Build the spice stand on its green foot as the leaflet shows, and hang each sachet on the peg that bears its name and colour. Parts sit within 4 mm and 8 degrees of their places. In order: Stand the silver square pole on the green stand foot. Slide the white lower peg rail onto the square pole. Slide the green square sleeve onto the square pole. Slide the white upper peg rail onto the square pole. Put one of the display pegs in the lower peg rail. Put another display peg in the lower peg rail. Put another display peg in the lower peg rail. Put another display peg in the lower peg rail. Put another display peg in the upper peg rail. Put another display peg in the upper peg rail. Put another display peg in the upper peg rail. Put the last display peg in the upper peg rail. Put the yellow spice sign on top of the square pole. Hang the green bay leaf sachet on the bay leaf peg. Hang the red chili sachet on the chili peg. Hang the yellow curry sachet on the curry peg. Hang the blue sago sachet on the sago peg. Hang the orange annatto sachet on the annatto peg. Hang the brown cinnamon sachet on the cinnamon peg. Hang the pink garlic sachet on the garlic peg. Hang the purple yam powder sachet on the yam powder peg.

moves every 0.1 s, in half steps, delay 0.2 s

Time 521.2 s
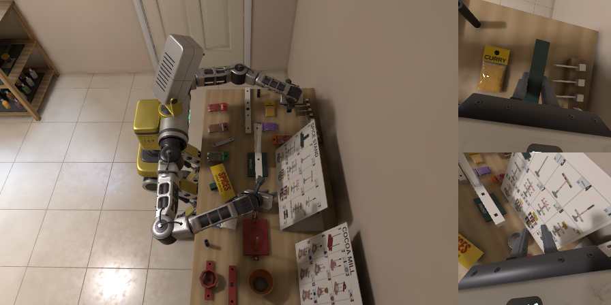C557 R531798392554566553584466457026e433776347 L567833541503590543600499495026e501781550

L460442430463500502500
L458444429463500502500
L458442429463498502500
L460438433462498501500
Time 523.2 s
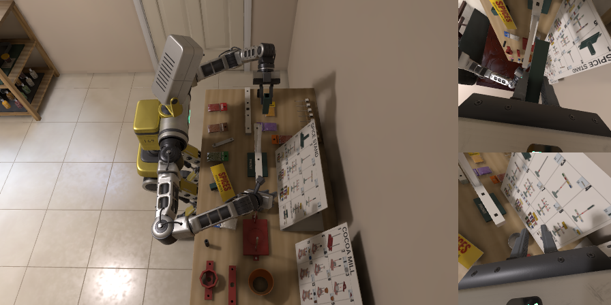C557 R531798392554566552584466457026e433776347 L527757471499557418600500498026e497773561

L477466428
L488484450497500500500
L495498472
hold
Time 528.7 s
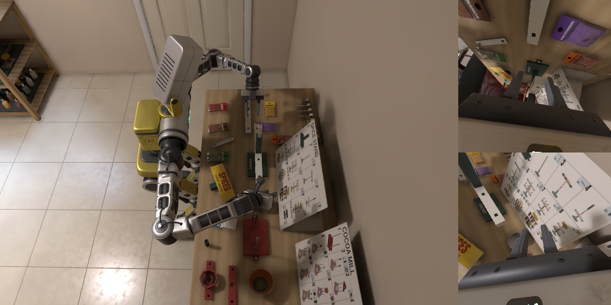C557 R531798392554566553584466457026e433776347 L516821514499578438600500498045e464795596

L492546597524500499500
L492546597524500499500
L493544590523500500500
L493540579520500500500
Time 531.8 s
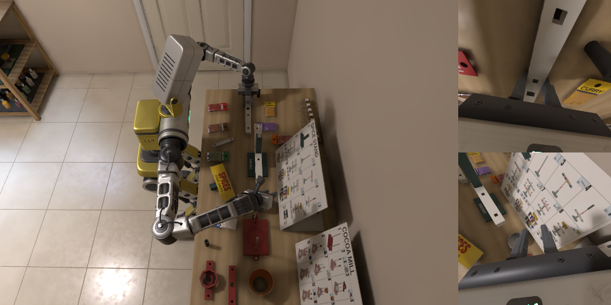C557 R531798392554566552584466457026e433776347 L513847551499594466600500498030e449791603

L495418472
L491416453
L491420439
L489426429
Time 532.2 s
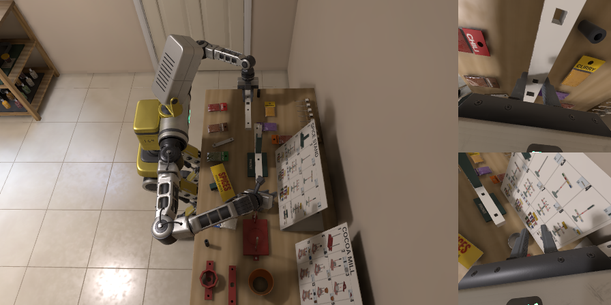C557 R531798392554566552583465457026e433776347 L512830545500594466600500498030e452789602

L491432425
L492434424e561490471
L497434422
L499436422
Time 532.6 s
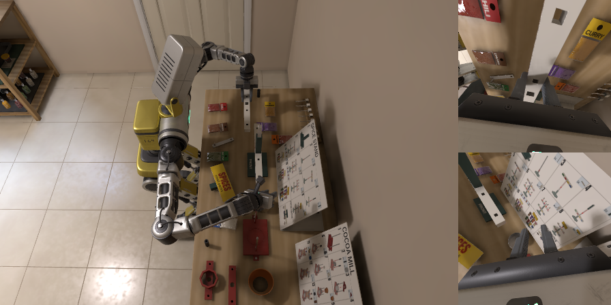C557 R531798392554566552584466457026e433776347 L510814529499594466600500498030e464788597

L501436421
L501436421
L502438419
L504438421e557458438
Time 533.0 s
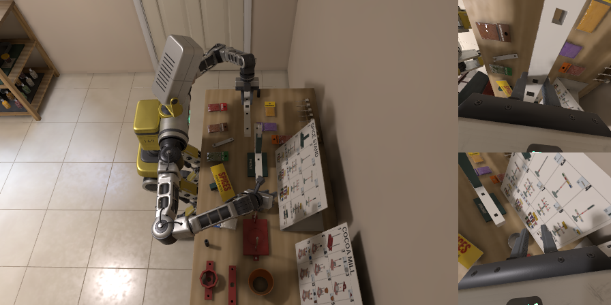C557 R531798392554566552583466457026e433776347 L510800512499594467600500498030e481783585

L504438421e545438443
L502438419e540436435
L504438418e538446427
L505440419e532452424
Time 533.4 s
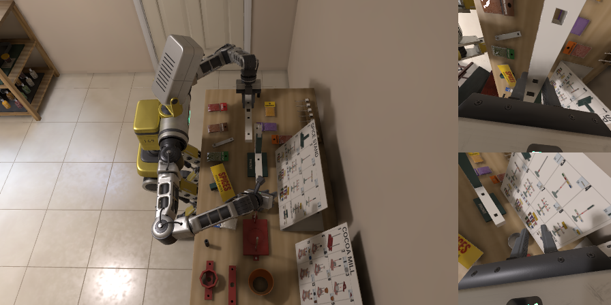C557 R531798392554566552583465457026e433776347 L511786494499594467600500498030e492771571

L505440419e524448424
L505442419
L507448424
L511456434
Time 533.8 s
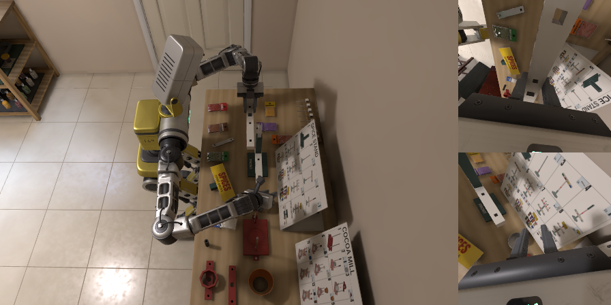C557 R531798392554566552583465457026e433776347 L512773476499594467600500498030e498760553

L513472453
L513488473
L509496489
hold
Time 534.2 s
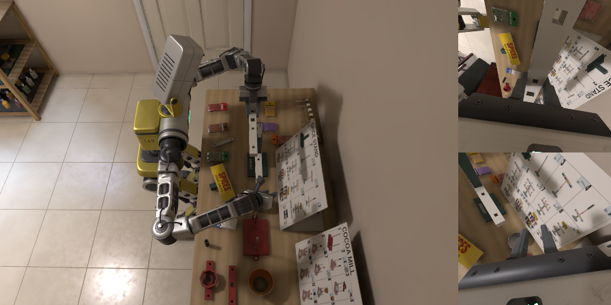C557 R531798392554566552583466457026e433776347 L514766465499594466600500498030e499754541

hold
hold
L511504500
L521508499
L528512497499498499500
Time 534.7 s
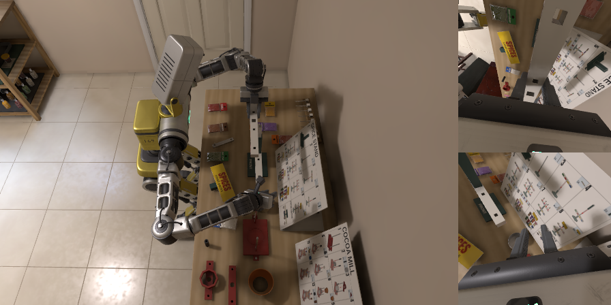C557 R531798392554566553584466457026e433776347 L515766464499594466600500498030e499754541

L531514498500498497500
L520516497
L507518499
L501522499
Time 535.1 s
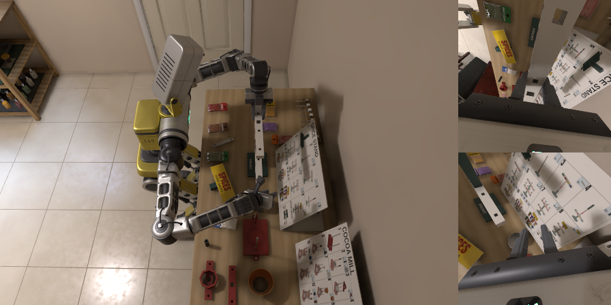C557 R531798392554566552583466457026e433776347 L521769464500594466600499499030e499756540

L501530501
L501544501
L500556500
L499550499
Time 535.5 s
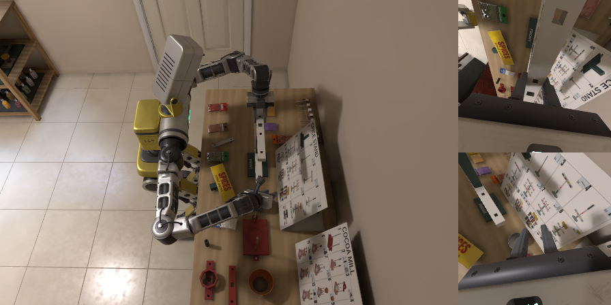C557 R531798392554566553584466457026e433776347 L522775464501594466600499499030e500760542

L500536500e501516513
L499526501
L500516500
L500508500
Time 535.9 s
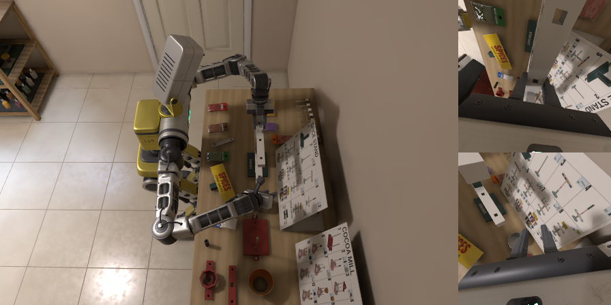C557 R531798392554566553583465457026e433776347 L522785464501594466600499499030e501765544

hold
hold
L500502500500500500515
hold
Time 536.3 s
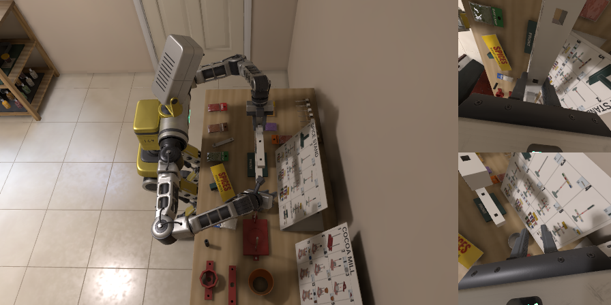C557 R531798392554566553583465457026e433776347 L522787464500594466600499498030e501766544

hold
hold
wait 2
L501488504
L501472510
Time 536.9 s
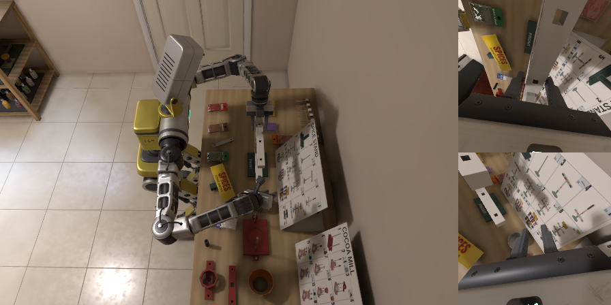C557 R531798392554566552584466457026e433776347 L522787464500594466600499498045e501766545

L501450521499500496500
L501436535497498491500
L505440557493494484500
L509456575489492480500
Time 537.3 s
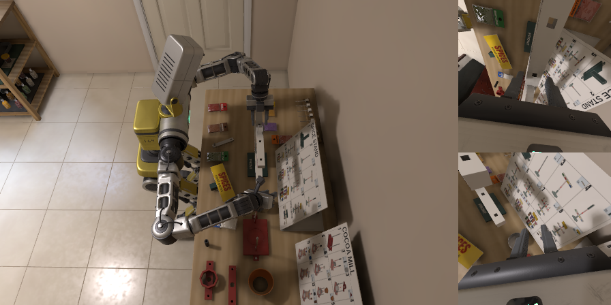C557 R531798392554566553584466457026e433776347 L522777468504594465600496499045e500761547

L513472591488492476500
L513486599488490473500e458520606
L513490602488490473500
L512490603488490473500
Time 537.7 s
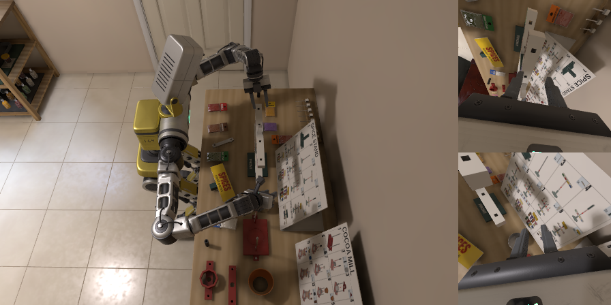C557 R531798392554566553584466457026e433776347 L524770488523587458597478507045e493763567

L512490603488490473500
L513490602488490473500
L513490596488492476500
L510490585490492479500
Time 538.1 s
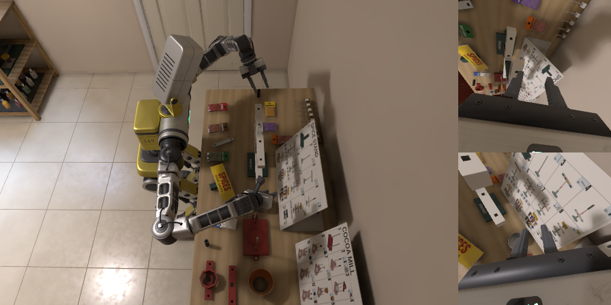C557 R531798392554566553584466457026e433776347 L527767511544575452589459518045e478771588

L506492561493494484500
L505496537496496490500
L503498517
L501500504499500499500
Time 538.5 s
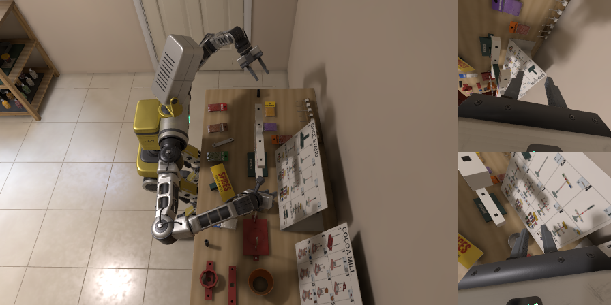C557 R531798392554566553583466457026e433776347 L529766525556566450582449524045e465776597

L500500500
hold
B499500501
B490500504
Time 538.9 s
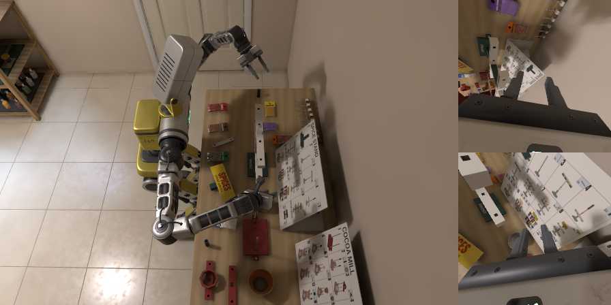C557 R531798392554566552584466457026e433776347 L529766526556565449582449525045e464776598

B475500511
B463499516
B459499518
B466500515
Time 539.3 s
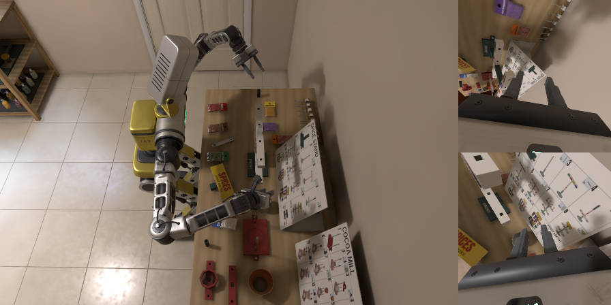C557 R524798395552566554585466460026e427776347 L518766528558565451581449527045e452776599

B481500509
B495500497
B502500481
B502500465
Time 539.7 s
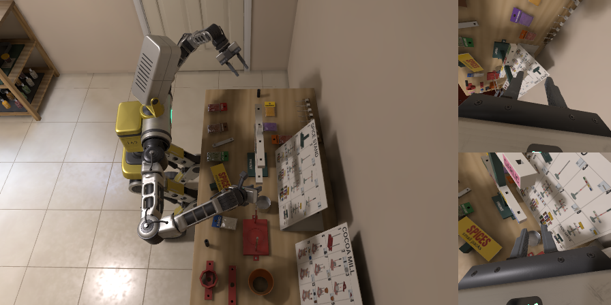C557 R516798398551566555586465462026e420776347 L506766531559565453580448529045e438776599

R497500497 L500500497 B501500451
B500500440
L501500499 B500500435
R500500500 B499500436
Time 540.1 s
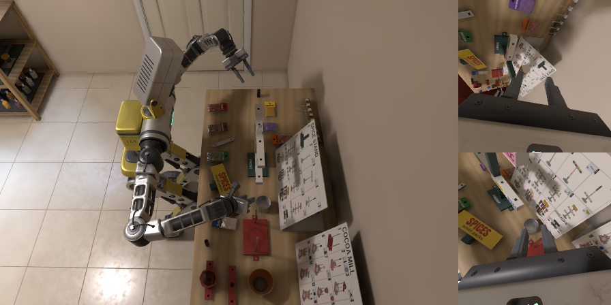C557 R504798381559566547579466450026e402776345 L514766514551565445584449517045e456776592

B499500441
B500500450
B500500464
R501500501 B500500481
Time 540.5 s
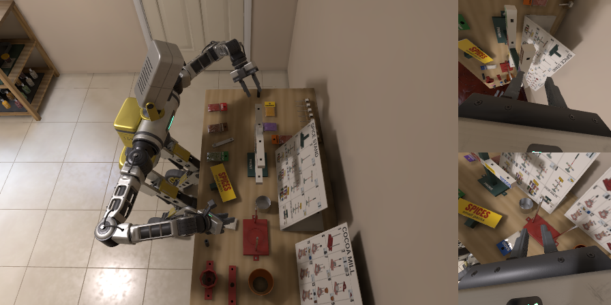C557 R485798363566566536569465436026e378776347 L519766492541566436586449502045e477776579

hold
R503500503 L500500503
L500500503
hold
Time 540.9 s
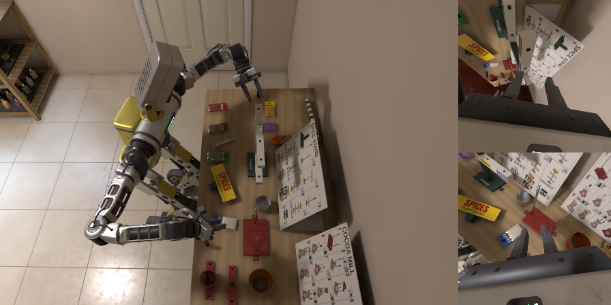C557 R482798361567566534567466434026e374776347 L519766489539565435586449499045e480776577

hold
L508506506499496501482
L517514514500490503500
L531526526500482506500
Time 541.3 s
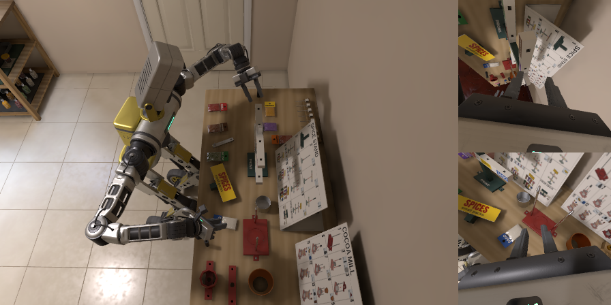C557 R482798361567566534567465434026e374776347 L520766489539565435586449499042e480776577

L545536537497476508500
L555544544496470510500
L559548549496466510500
L560548550496466510500
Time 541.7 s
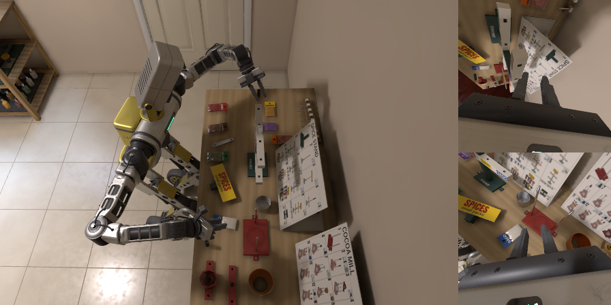C557 R482798361567566534567466434026e374776347 L529774497546567441587454517027e476779581

L562548552496466510500
L560550550494466508500
L560550550493464507500
L560548550491464506500
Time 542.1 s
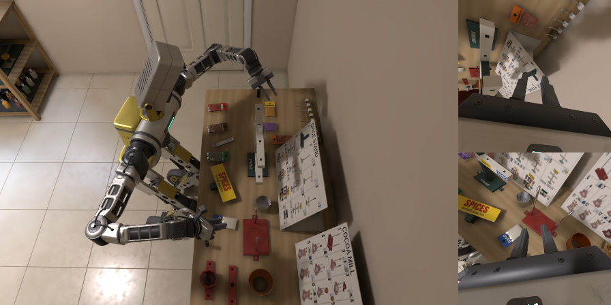C557 R482798361567566534567466434026e374776347 L541783507554568451584461538027e473781583

L560548550491466506500
L560548550490466504500
L560546550490464501500
L559546552490464501500
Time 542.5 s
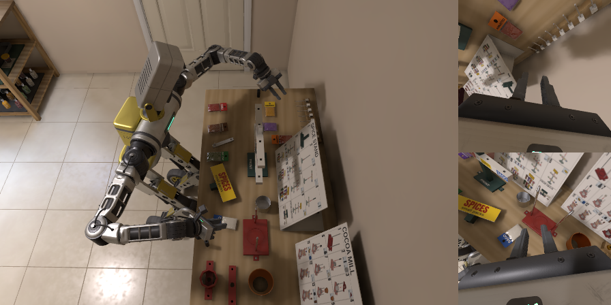C557 R482798361567566534567466434026e374776347 L556795519563568463570469564027e471784584

L557548550489466503500
L559548549487466501500e509510492
L560546550489466500500
L559546552489466497500
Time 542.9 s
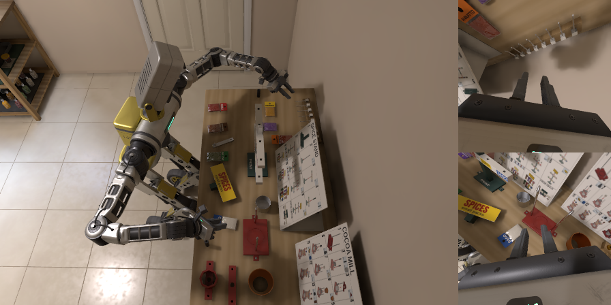C557 R482798361567566534567465434026e374776347 L568805529570567474554476581027e472786583

L557548550489466497500
L559548552486466497500
L557548550486468497500
L556548549486468494500
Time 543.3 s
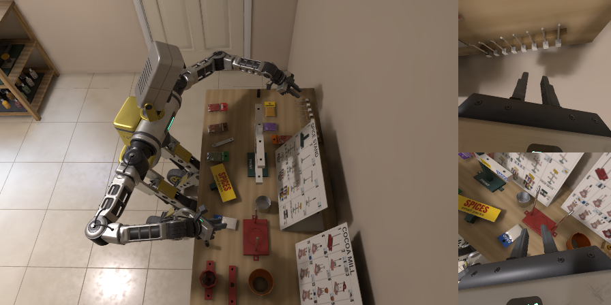C557 R482798361567566534567465434026e374776347 L583817542576563488527485595027e476791579

L553550546487468493500
L546556539487470493500
L534554529487474493500
L518542516492480494500
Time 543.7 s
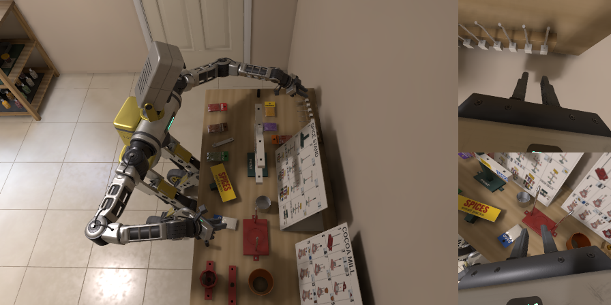C557 R482798361567566534567466434026e374776347 L595828552580559500503495600027e481797571

L507526507494488497500
L501512501
L500504500499498499500
hold
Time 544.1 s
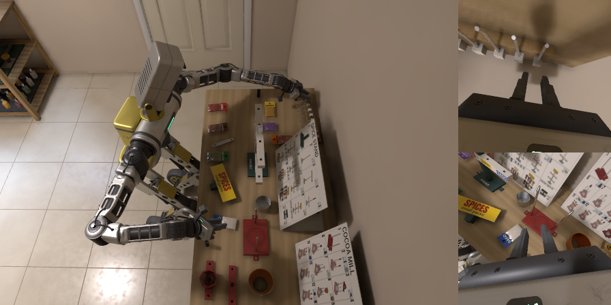C557 R482798361567566534567466434026e374776347 L597835555581558506493500600027e482800568

hold
L500506497
L500514497
L499524499
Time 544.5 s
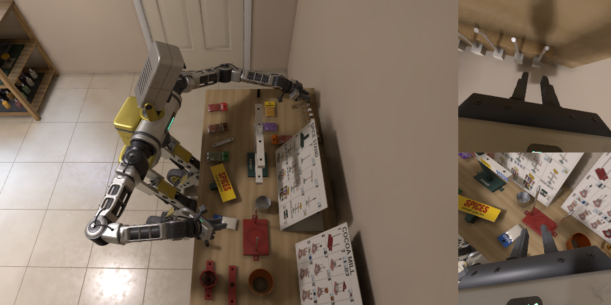C557 R482798361567566534567466434026e374776347 L597836554582557506493500600027e482801568

L497530500
L499526499
L500516500
L500508500
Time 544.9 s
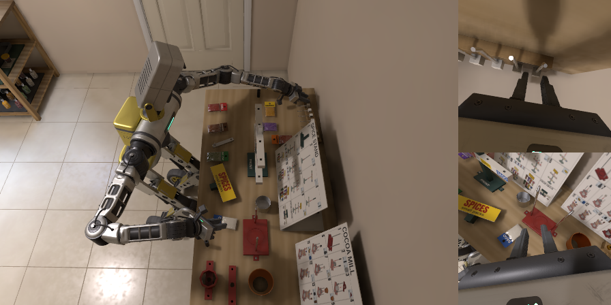C557 R482798361567566534567466434026e374776347 L597841554582557506493500600027e482803567

hold
hold
L500500500500500500474
hold
hold
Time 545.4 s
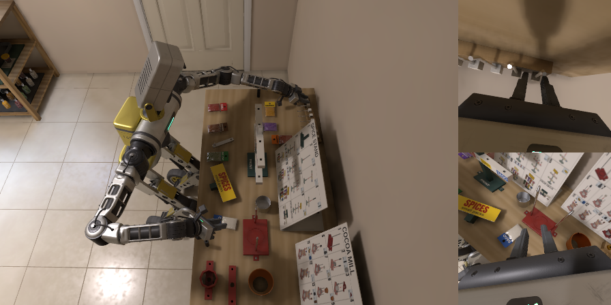C557 R482798361567566534567466434026e374776347 L597842554582557506493500600027e482803567

hold
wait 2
L500488500
L499470499e500482511
L496446496
